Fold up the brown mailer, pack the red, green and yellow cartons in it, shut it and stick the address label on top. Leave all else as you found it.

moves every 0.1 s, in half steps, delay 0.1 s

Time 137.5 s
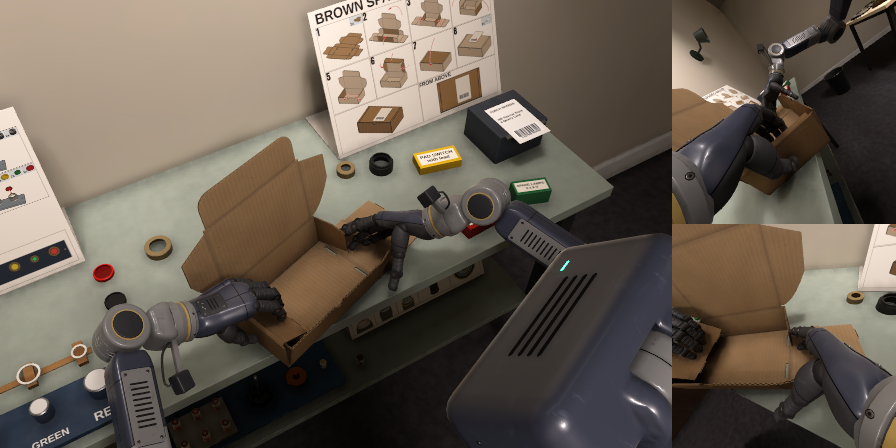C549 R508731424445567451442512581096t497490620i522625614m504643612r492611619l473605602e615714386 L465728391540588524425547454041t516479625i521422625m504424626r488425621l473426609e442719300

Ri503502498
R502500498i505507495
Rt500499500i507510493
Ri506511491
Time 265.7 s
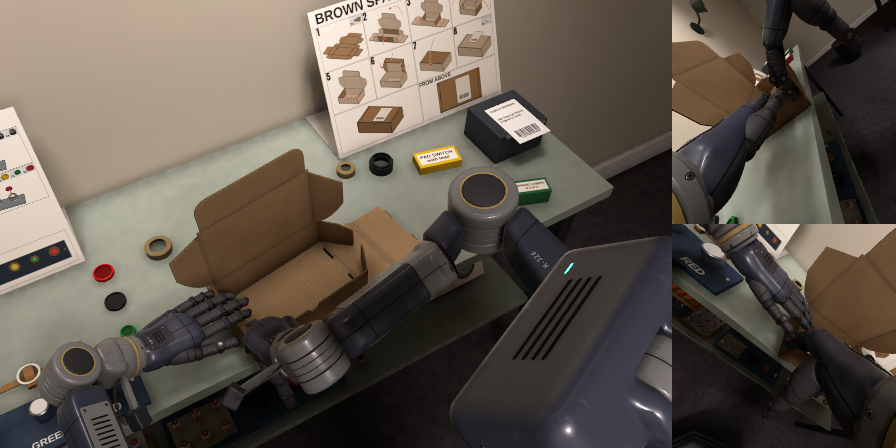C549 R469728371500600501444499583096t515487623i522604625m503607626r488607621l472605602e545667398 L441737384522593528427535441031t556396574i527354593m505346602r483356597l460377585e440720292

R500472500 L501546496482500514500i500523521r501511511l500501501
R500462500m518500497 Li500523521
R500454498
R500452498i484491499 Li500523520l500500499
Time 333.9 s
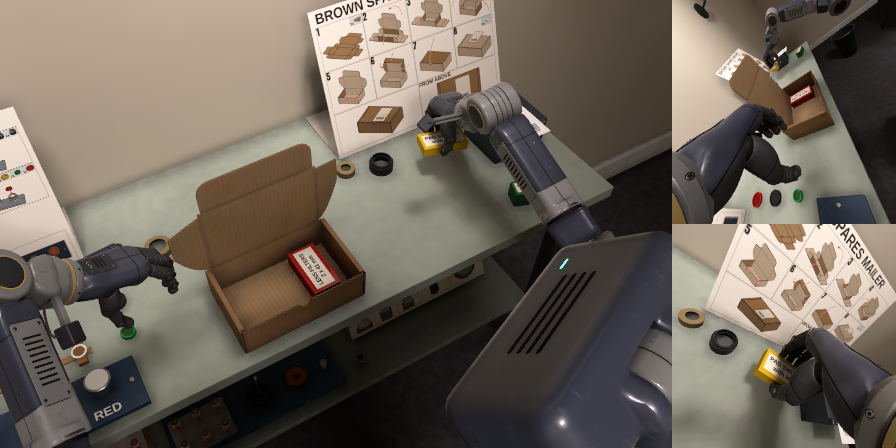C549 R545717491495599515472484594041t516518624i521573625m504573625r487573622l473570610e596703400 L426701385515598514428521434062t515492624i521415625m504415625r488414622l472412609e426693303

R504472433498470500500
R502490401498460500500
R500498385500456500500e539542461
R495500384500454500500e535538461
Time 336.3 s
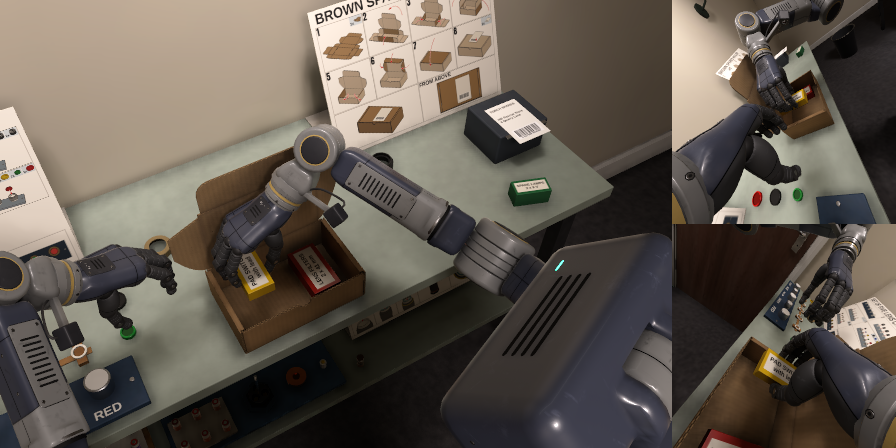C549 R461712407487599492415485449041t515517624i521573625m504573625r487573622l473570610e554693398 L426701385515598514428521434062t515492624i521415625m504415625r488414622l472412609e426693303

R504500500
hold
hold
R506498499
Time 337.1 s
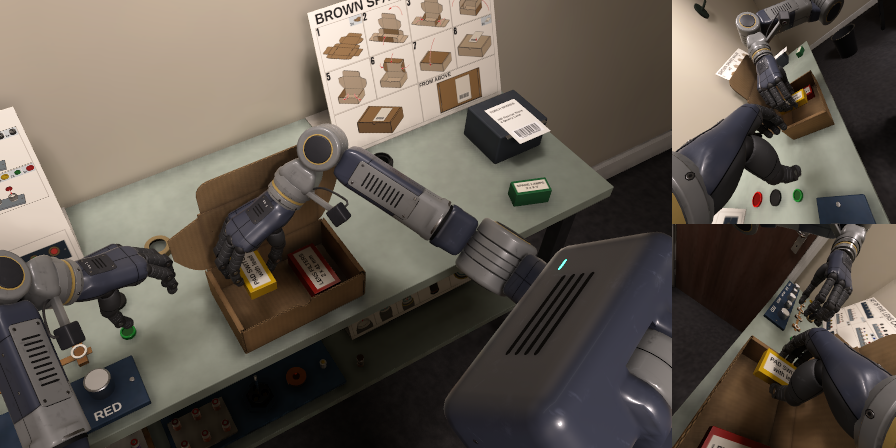C549 R462713408486599492415484450041t515517624i521573625m504573625r487573622l473570610e554694398 L426701385515598514428521434062t515492624i521415625m504415625r488414622l472412609e426693303

R502526500500502500500
R502552502500504500500
R502562502500504500500
R502560500t498516497
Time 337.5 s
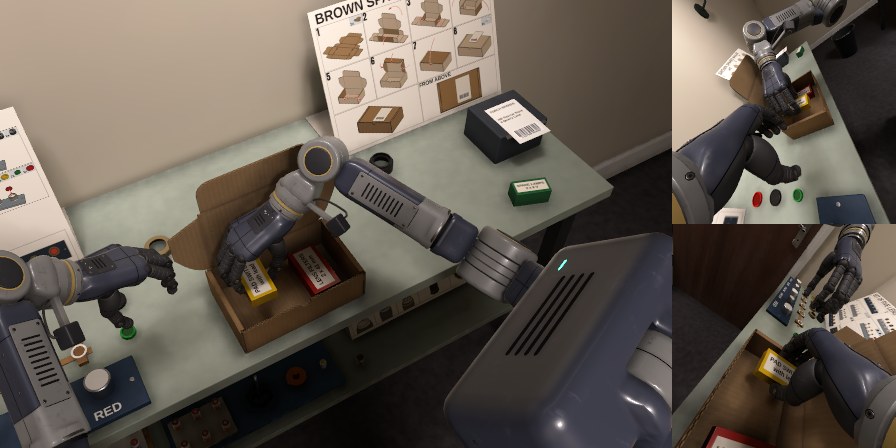C549 R461720408486599492414484451041t515517624i521573625m504573625r487573622l473570610e555697397 L426701385515598514428521434062t515492624i521415625m504415625r488414622l472412609e426693303

R504554498
R504544498
R502532500
R502522500
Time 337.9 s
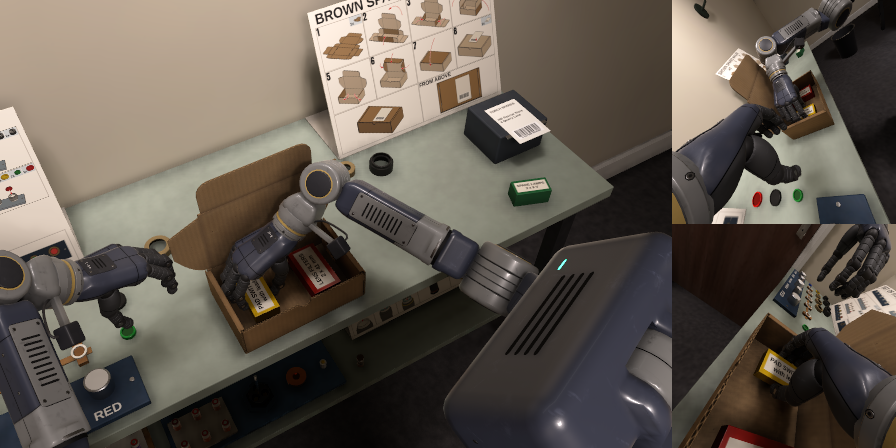C549 R461732408486599492414484452041t514517624i521573625m504573625r487573622l473570610e556703394 L426701385515598514428521434062t515492624i521415625m504415625r488414622l472412609e426693303

R504512498
Rt500515497m499496499r501497499
hold
hold
Rt500508499i500496499m500498499r500499500
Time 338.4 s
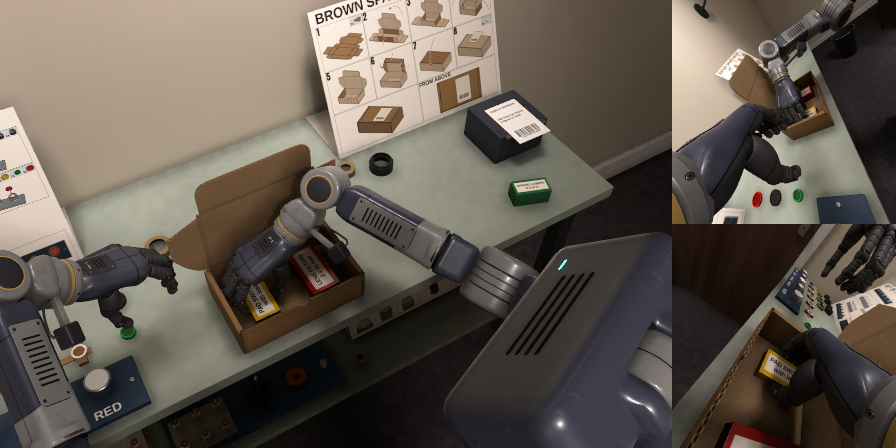C549 R462734408486599492414484452042t514516624i521574625m504574625r487574622l473570610e556704394 L426701385515598514428521434062t515492624i521415625m504415625r488414622l472412609e426693303

R502498500t500501500i500501500m501500500r499500500
Rt500499500i500502500m501502500r500502500l500502500
Rt500497500i500503500m500503500r500503500l500503500
Rt500497500i500503500m500503500r500503500l500504500
Ri500502500m500503500
Rt500497500
hold
Rm500502500
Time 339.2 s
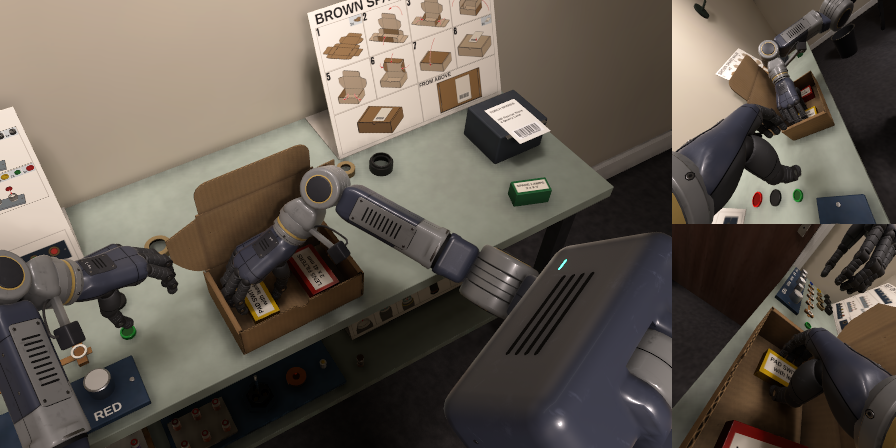C549 R462734408486599492414484452048t514514624i521577625m504577625r487577622l473574610e556704394 L426701385515598514428521434062t515492624i521415625m504415625r488414622l472412609e426693303

hold
R502498498
R502496498t499498500
R502484500
R502462500t500501500
R506440499i500501500r500502500l500503500e498470514
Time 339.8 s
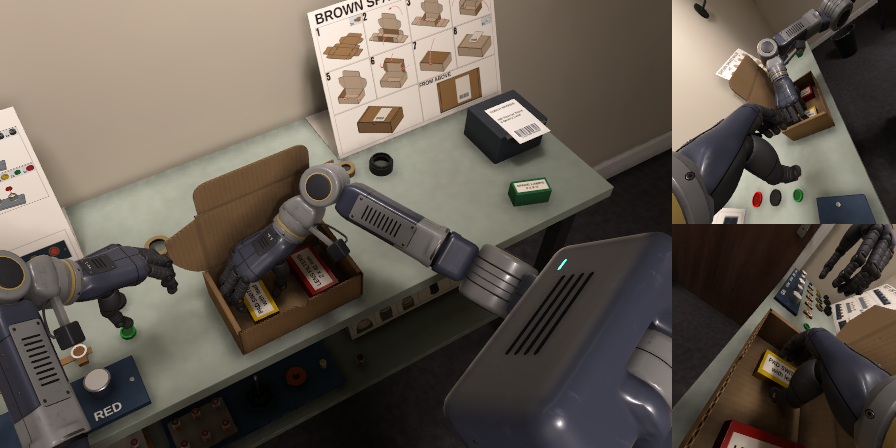C549 R461730408486599493414484451051t513512624i521577625m504579625r487577622l473574610e556702395 L426701385515598514428521434062t515492624i521415625m504415625r488414622l472412609e426693303

R510422499t501503500l500507500e500464518
R518416502500502500500t501502500r500501500e504466520
R529422506500508498500
R553442520498520498500t501501500l499501500
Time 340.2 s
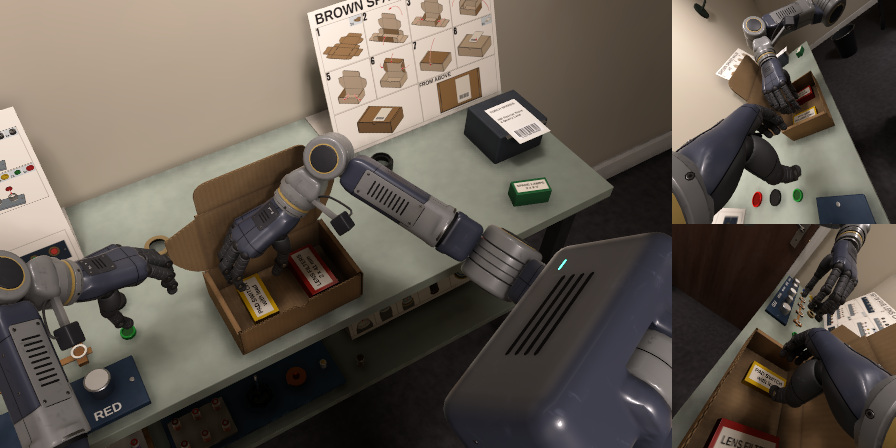C549 R464715408486599493413485453049t514514624i521578625m504579625r487579622l473580610e557697398 L426701385515598514428521434062t515492624i521415625m504415625r488414622l472412609e426693303

R581470536498534498500
R601492548498544496500
R607500551498546496500
R607502553498548496500e586530495
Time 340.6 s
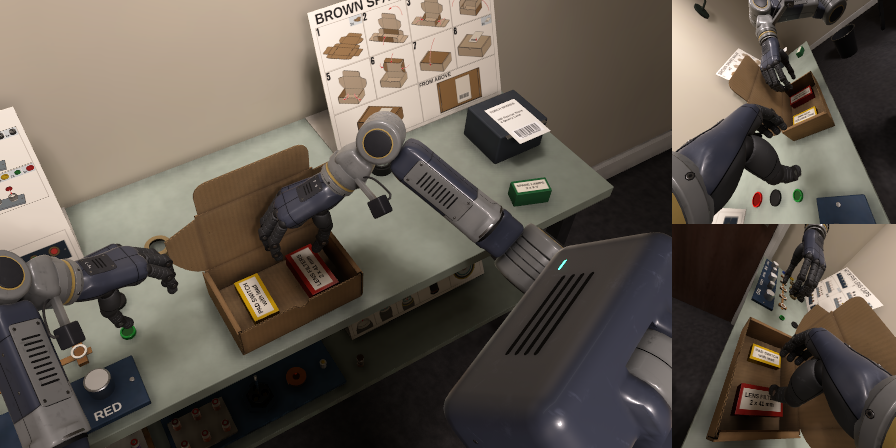C549 R485709419487599496402486483048t515515624i521578625m504579625r487579622l472580610e575703400 L426701386515598514428521434062t515492624i521415625m504415625r488414622l472412609e426693303

R607502553497550494500e582522492
R607502553497548494500e573522485
R607504553497548494500e566520482
R607504553497548494500e560518480
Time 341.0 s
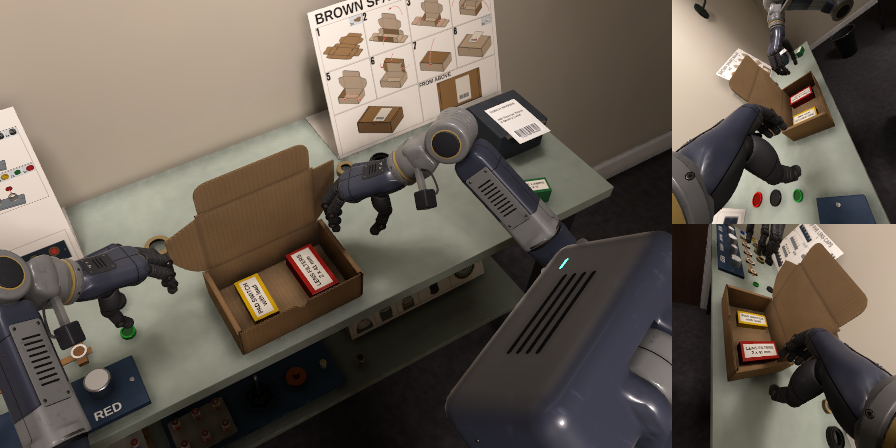C549 R509710431489599498403490521048t515515624i521578625m504579625r487579622l472580610e593708397 L426701385515598514428521434062t515492624i521415625m504415625r488414622l472412609e426693303

R607502551499548494500e554514481
R607502551499548494500e550510482
R607502553498550496500e546506482
R605502553498550496500
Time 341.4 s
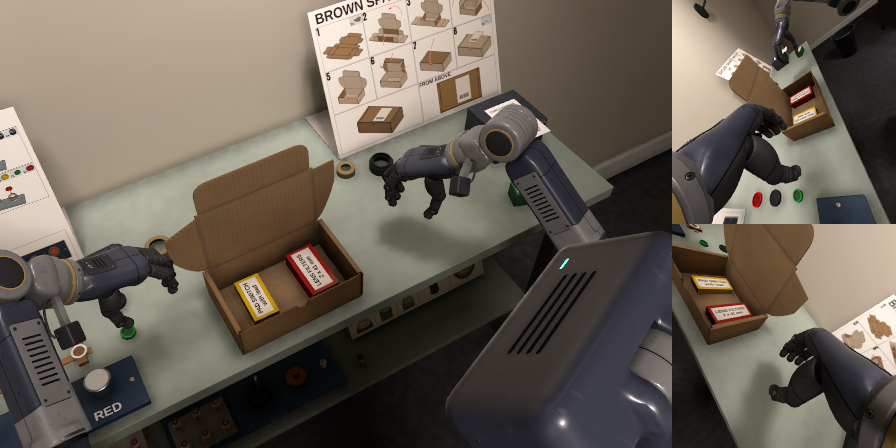C549 R533711443492600500418493556048t515515624i521578625m504579625r487579622l472580610e605711392 L426701386515598514428521434062t515492624i521415625m504415625r488414622l472412609e426693303

R607502553497548494500
R607502553499548494500
R605502553499548494500
R605502553497548494500e530490494
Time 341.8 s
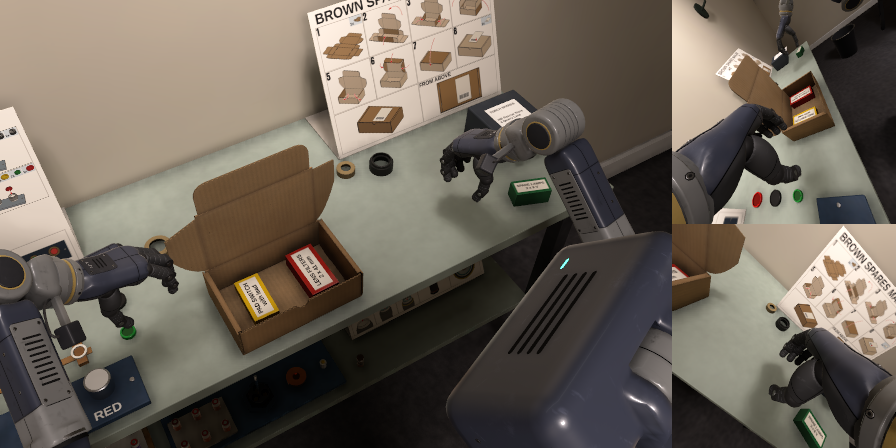C549 R557712456496600501444497583048t515515624i521578625m504579625r487579622l472580610e612712389 L426701386515598514428521434062t515492624i521415625m504415625r488414622l472412609e426693303

R605502553497550494500e528486497
R607502553500550496500e522486499
R607502553500548496500e518484502
R582500540500538496500e513484504
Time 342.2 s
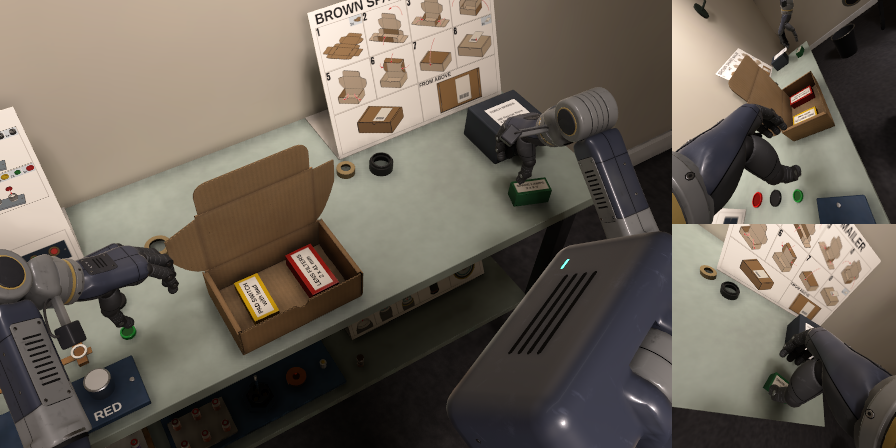C549 R578712466498600500475499597048t515515624i521578625m504579625r487579622l472580610e616710388 L426701386515598514428521434062t515492624i521415625m504415625r488414622l472412609e426693303

R536498518
R506498501
hold
hold
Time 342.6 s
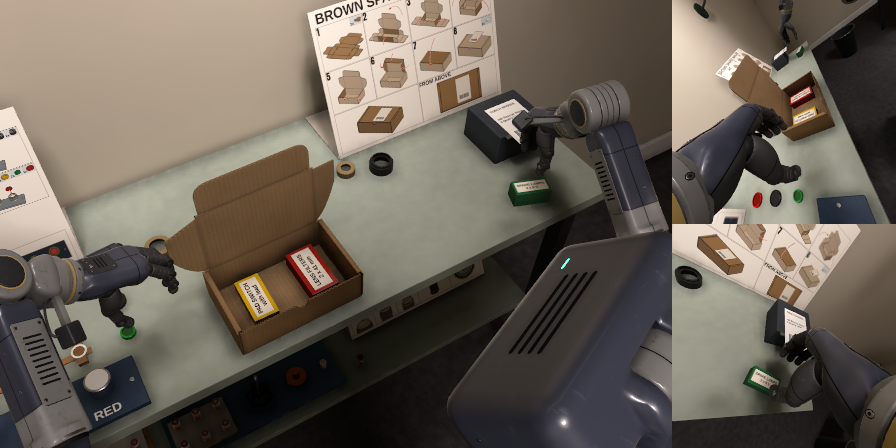C549 R586712470500600500487500599048t515515624i521578625m504579625r487579622l472580610e618707389 L426701386515598514428521434062t515492624i521415625m504415625r488414622l472412609e426693303

hold
hold
R498500496
R496498497
hold
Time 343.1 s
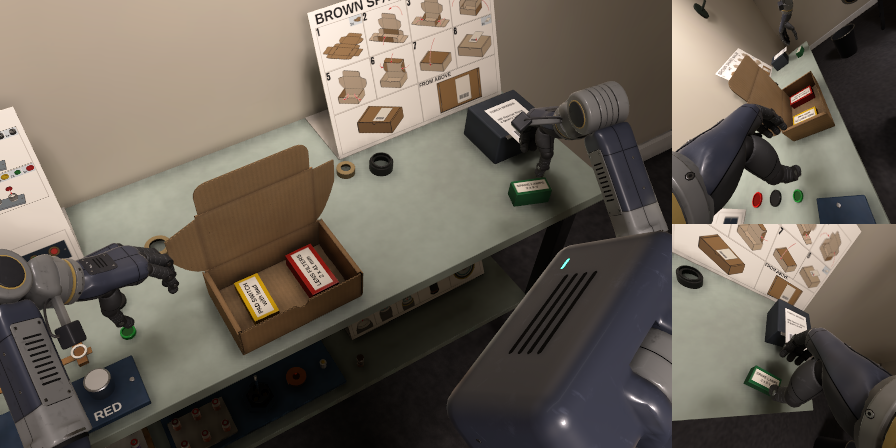C549 R585713470500600500486500599048t515515624i521578625m504579625r487579622l472580610e618708389 L426701386515598514428521434062t515492624i521415625m504415625r488414622l472412609e426693303

R500498498
hold
R502504498
R504528498
R508556497500498500500
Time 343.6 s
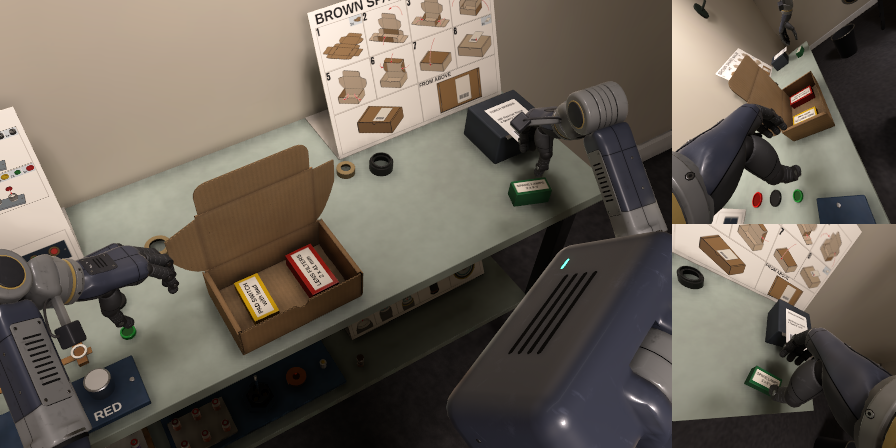C549 R585714470500600500486500599048t515515624i521578625m504579625r487579622l472580610e618709388 L426701386515598514428521434062t515492624i521415625m504415625r488414622l472412609e426693303

R508562497500496500500
R506554497
R502546498
R500538496
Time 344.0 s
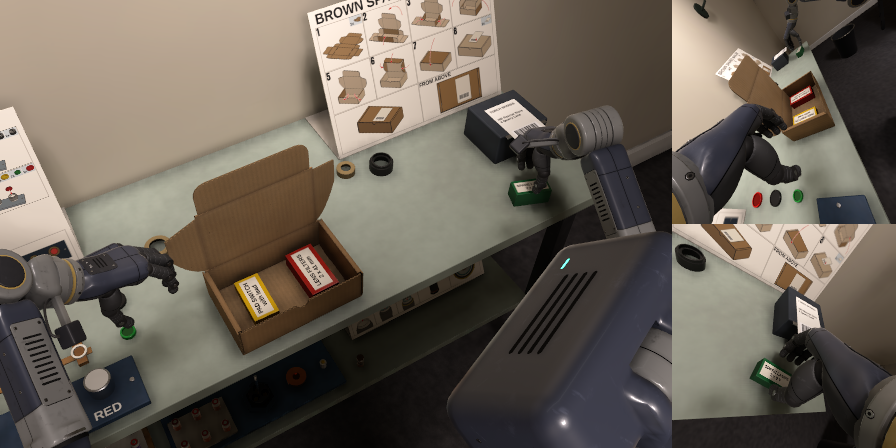C549 R586725470500600500484500599048t515515624i521578625m504579625r487579622l472580610e617715383 L426701386515598514428521434062t515492624i521415625m504415625r488414622l472412609e426693303

R500520498
R500506498
hold
hold
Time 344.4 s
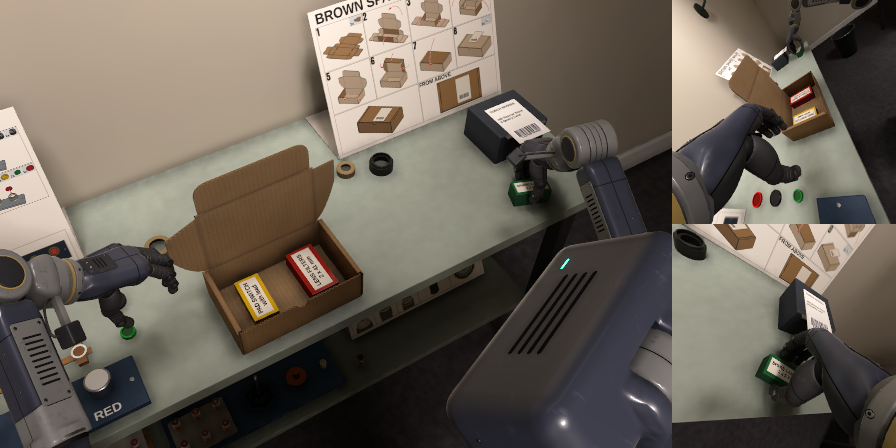C549 R586731470500600500485500599048t515515624i521578625m504579625r487579622l472580610e616718381 L426701386515598514428521434062t515492624i521415625m504415625r488414622l472412609e426693303

Rt500504500i500496500m500496500r500496500l500497500
Rt500505500i500495500m500495500r500495500
Ri500495500m500495500r500495500l500497500
Rt500504500i500495500m500495500r500495500l500497500
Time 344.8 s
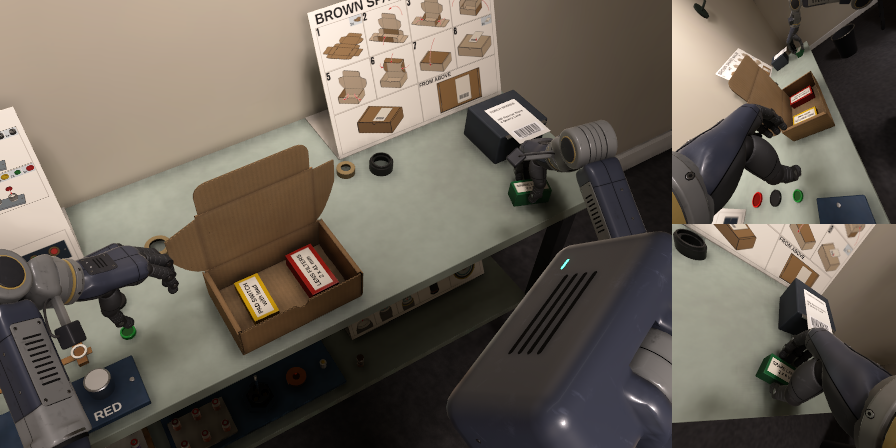C549 R586731470500600500485500599041t515519624i521574625m504575625r487575622l472578610e616718381 L426701386515598514428521434062t515492624i521415625m504415625r488414622l472412609e426693303

Rt500503500i500495500m500495500r500495500l500497500
Rt500503500i500495500m500495500r500495500l500496500
Rt500504500i500495500m500495500r500495500l500496500
Rt500499500i500499500m500499500r500494500l500495500
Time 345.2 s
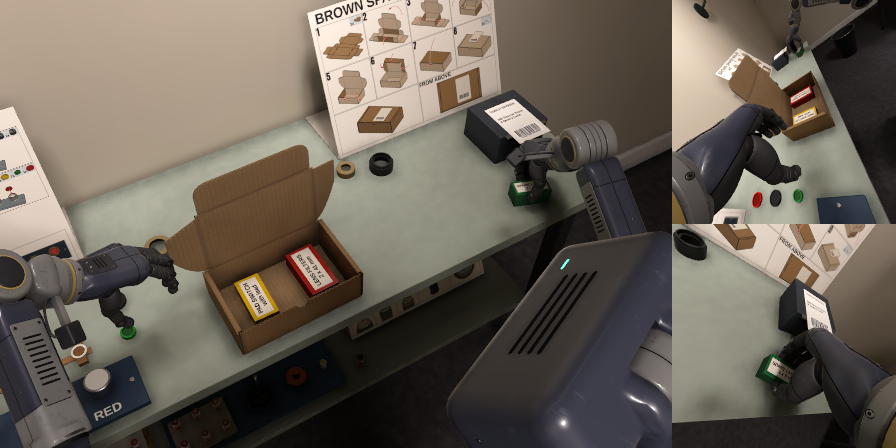C549 R586731470500600500485500599033t515520624i521569626m504569626r487569622l472573610e616718381 L426701386515598514428521434062t515492624i521415625m504415625r488414622l472412609e426693303

R502498498t501506499i500498499r500498500l500493500
Rt501512498i500495499m500499499r500498499
Rt501517496i500493498m500497498r500498499
Rt500514497
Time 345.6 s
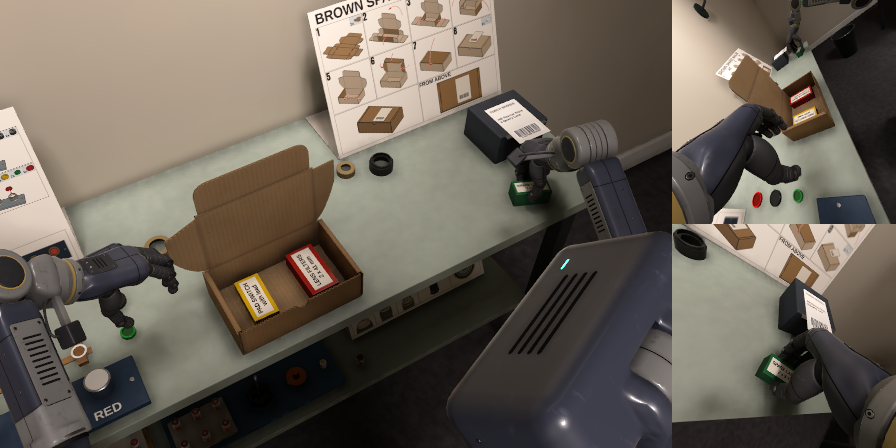C549 R586731470500600500485500599032t516522624i521569626m504569625r487567622l472567610e616718381 L426701386515598514428521434062t515492624i521415625m504415625r488414622l472412609e426693303

Rt500514497i500491498m501495499r501498500l500498500
Rt499514497
hold
R500492498m500496499r500497499
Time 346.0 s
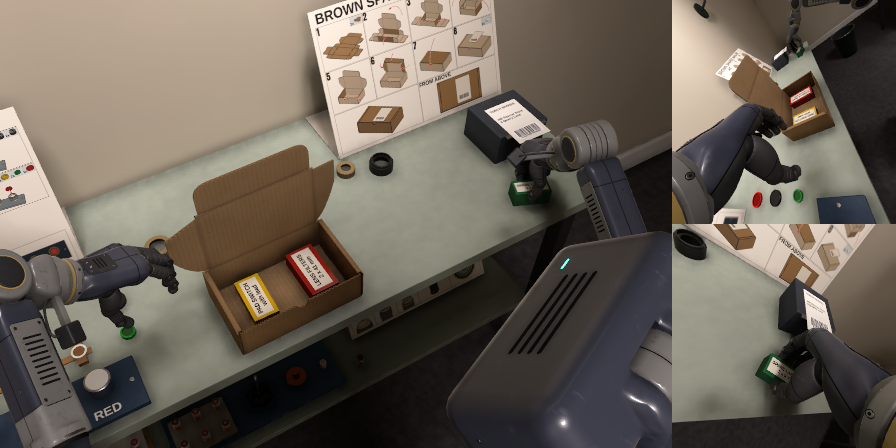C549 R586731470500600500485500599031t516522624i522568625m504568625r488568622l472565610e616718381 L426701386515598514428521434062t515492624i521415625m504415625r488414622l472412609e426693303

R500462498
R500428498e512462529
R496416497500496500500e512454535
R487422492500492500500e506458531
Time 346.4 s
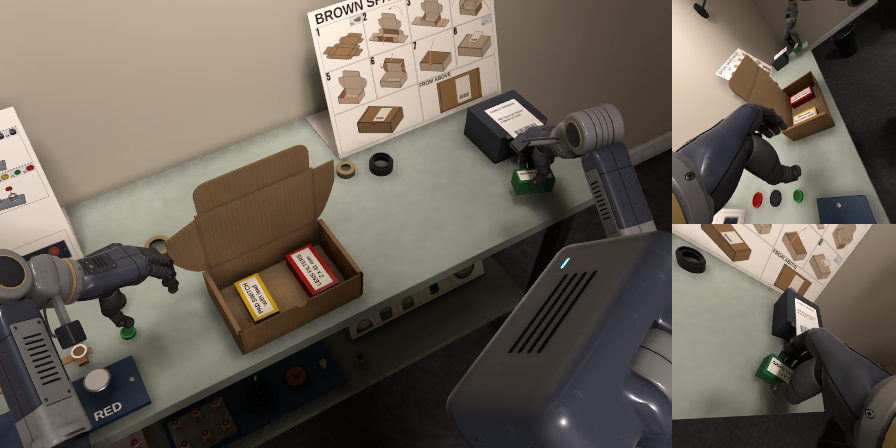C549 R586718470500600500483500599031t516522624i522568625m504568625r487567622l472565610e618711386 L426701386515598514428521434062t515492624i521415625m504415625r488414622l472412609e426693303

R461444479500482500500
R433466466500468500500
R414484456500458500500
R401494450500452500500
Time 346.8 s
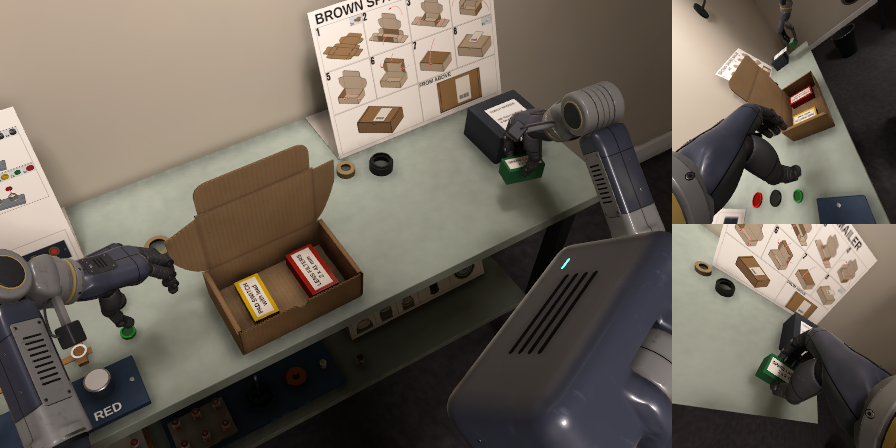C549 R575710465500600500466500594031t516522624i522568625m504568625r487567622l472565610e617708389 L426701386515598514428521434062t515492624i521415625m504415625r488414622l472412609e426693303

R397498448500450500500e475500513
R397498448500448500500e474496515
R397498447500448500500e468496518
R397498447498450500500
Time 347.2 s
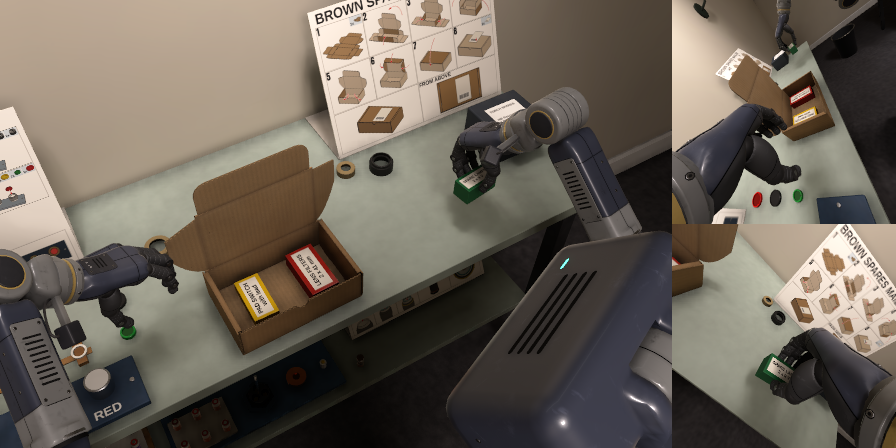C549 R549710452501600501429500571031t516522624i522568625m504568625r487567622l472565610e610708393 L426701386515598514428521434062t515492624i521415625m504415625r488414622l472412609e426693303

R397496448498450500500
R397496448500450502500
R399498448500450502500
R399498448500448500500e446480523
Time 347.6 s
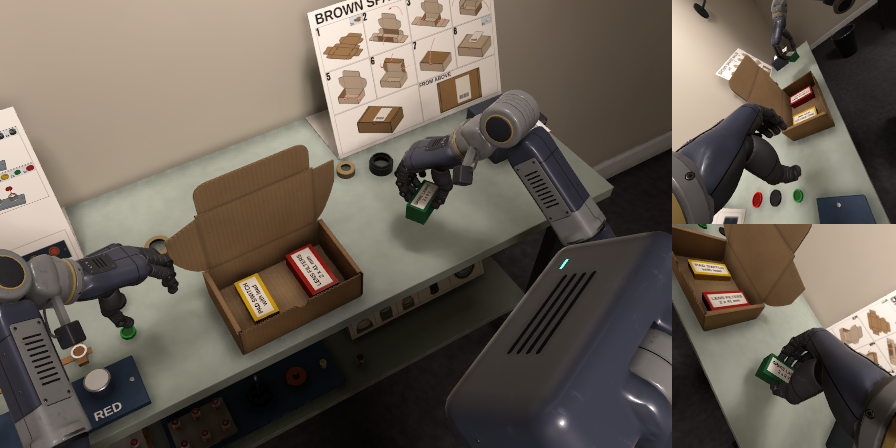C549 R529709442500600500410500543031t516522624i522568625m504568625r487567622l472565610e602707396 L426701386515598514428521434062t515492624i521415625m504415625r488414622l472412609e426693303

R397498448500448500500e442476523
R399498448500450502500e434476520
R399498448498450502500e428474517
R399498448500450502500
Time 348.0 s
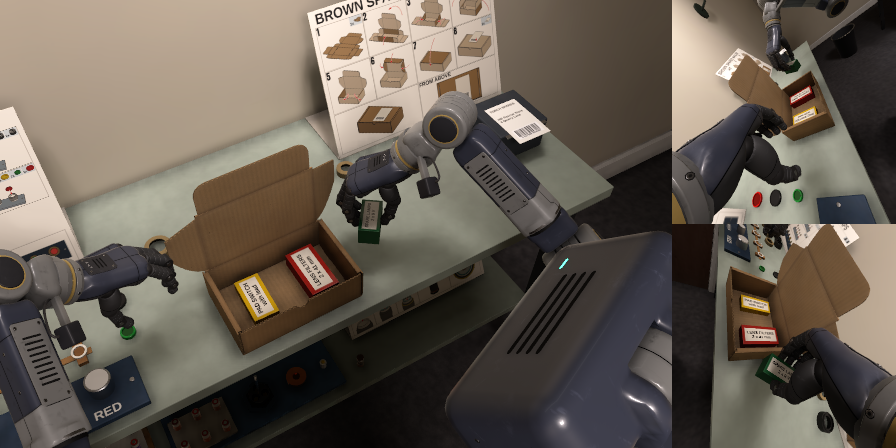C549 R503709429501600500400501499031t516522624i522568625m504568625r487567622l472565610e585700402 L426701386515598514428521434062t515492624i521415625m504415625r488414622l472412609e426693303

R397498448500450502500
R397496448500450500500
R399496448500450500500
R407496451500454502500
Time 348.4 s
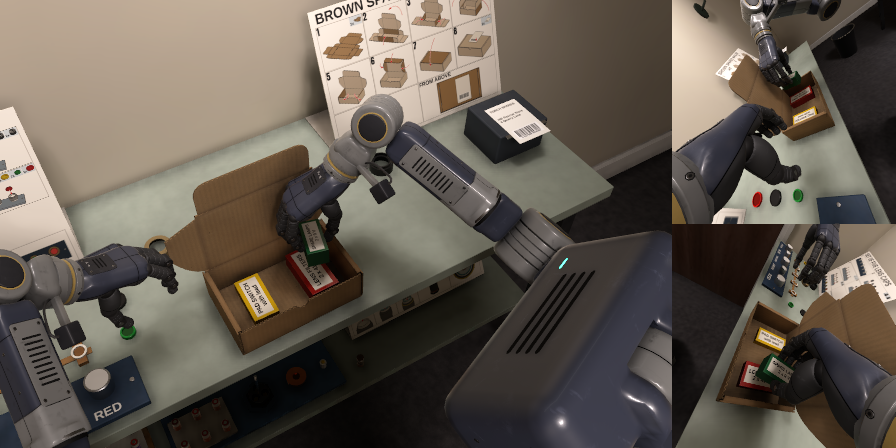C549 R479709418501600500408501461031t516522624i522568625m504568625r487567622l472565610e564692402 L426701386515598514428521434062t515492624i521415625m504415625r488414622l472412609e426693303

R444498469500472502500
R484498488
hold
hold
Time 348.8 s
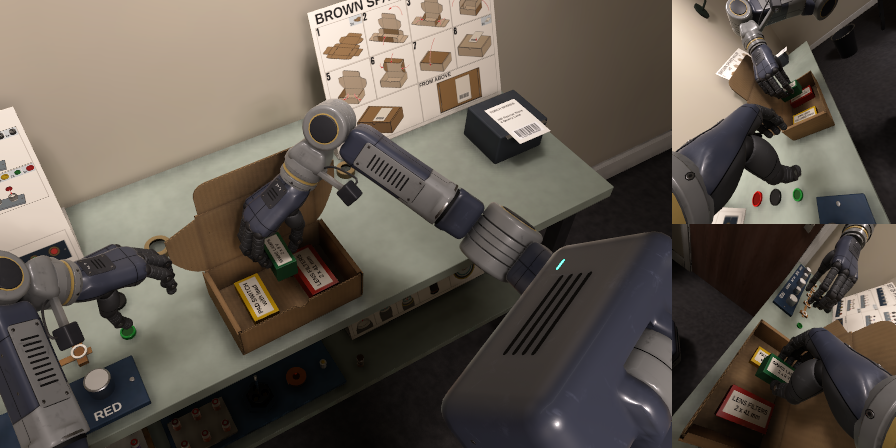C549 R472709414501600500414501449031t516522624i522568625m504568625r487567622l472565610e556688401 L426701385515598514428521434062t515492624i521415625m504415625r488414622l472412609e426693303

hold
hold
R504498500
hold
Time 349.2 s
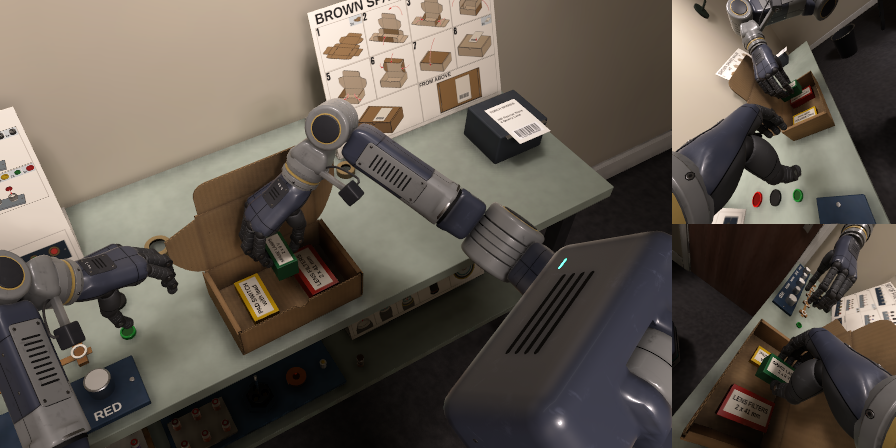C549 R472709414500600500413500450031t516522624i522568625m504568625r487567622l472565610e556689401 L426701385515598514428521434062t515492624i521415625m504415625r488414622l472412609e426693303

hold
R504500500
hold
hold
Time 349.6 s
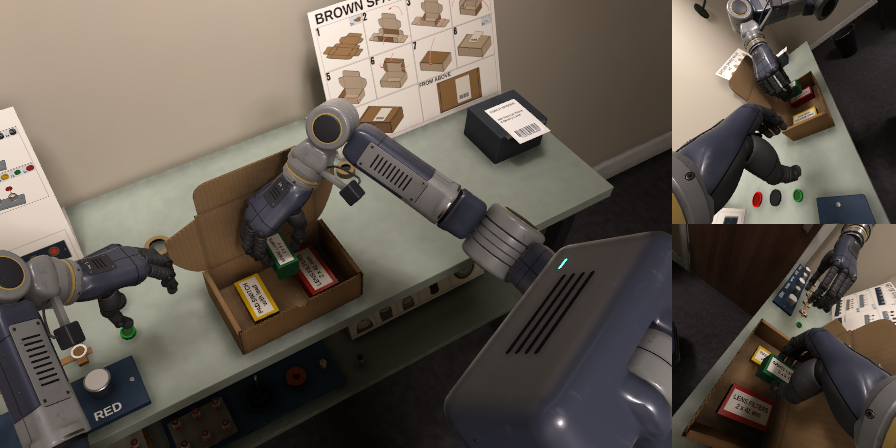C549 R472709414500600500413500450031t516522624i522568625m504568625r487567622l472565610e557689401 L426701385515598514428521434062t515492624i521415625m504415625r488414622l472412609e426693303

R502524498500496500500t498514497
R501552496500492500500
R501564496e505526493
R502560498e507524495
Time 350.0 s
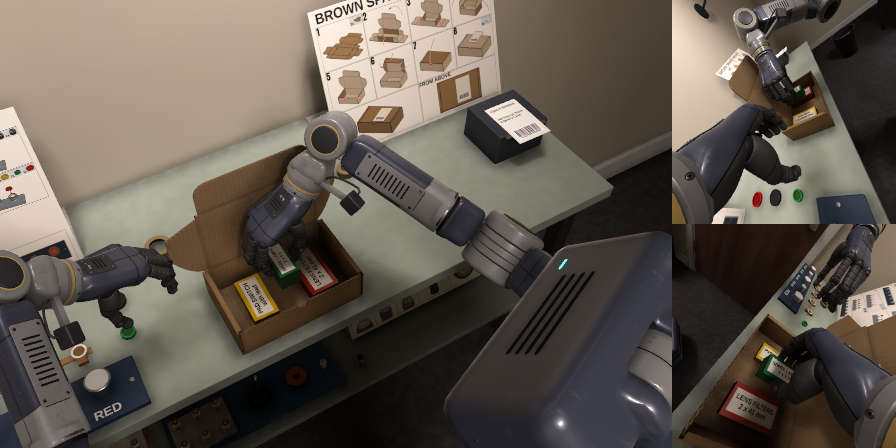C549 R472719414501600500415500447031t515522624i522568625m504568625r487568622l472565610e557693400 L426701385515598514428521434062t515492624i521415625m504415625r488414622l472412609e426693303

R502552500
R502546500
R502534498
R504522498
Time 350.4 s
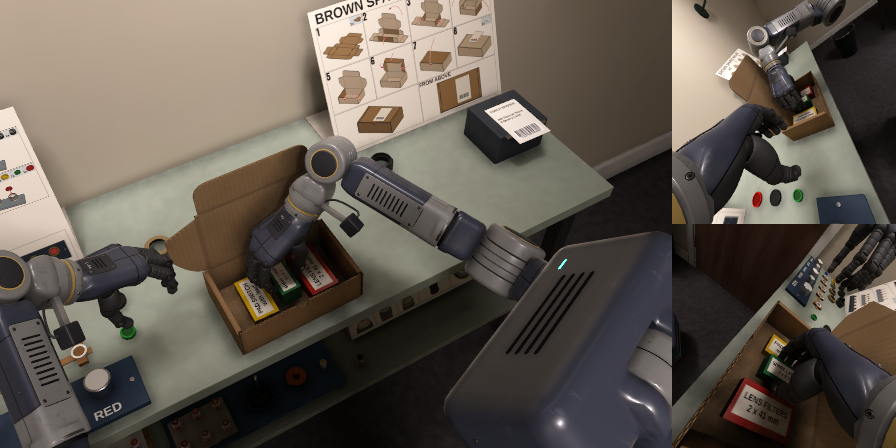C549 R472729414501600500415500447031t514522624i522568625m504568625r487568622l472565610e558698398 L426701385515598514428521434062t515492624i521415625m504415625r488414622l472412609e426693303

R504510500
hold
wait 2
Rt500507499i499496499m500498500r500498499
Rt499500500i500499500m500499500r500499500
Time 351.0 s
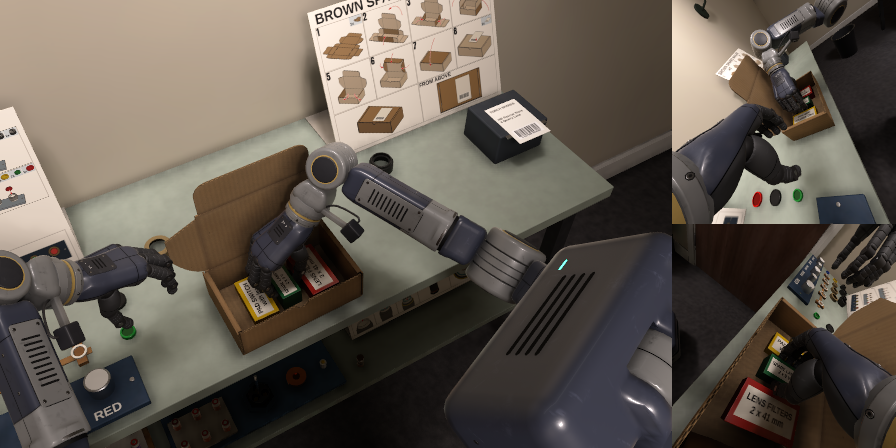C549 R472730414500600500415500447031t514522624i522568625m504568625r487568622l472565610e559698398 L426701385515598514428521434062t515492624i521415625m504415625r488414622l472412609e426693303

Rt500499500i500502500m500502500r500502500l500502500
Rt500498500i500503500m500503500r500503500l500503500
Rt500497500i500503500m500504500r500504500l500504500
R502498500
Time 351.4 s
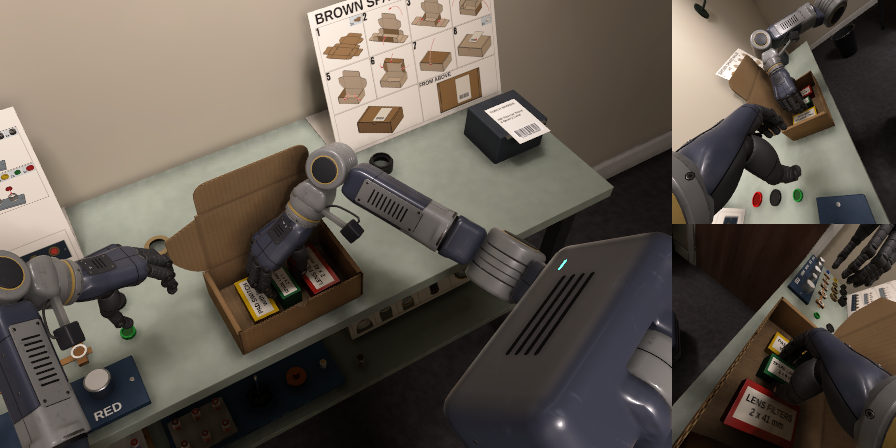C549 R472730414500600500415500447035t514520624i521571625m504570625r487570622l472567610e559699398 L426701385515598514428521434062t515492624i521415625m504415625r488414622l472412609e426693303

hold
hold
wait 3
R504496498
R504484498
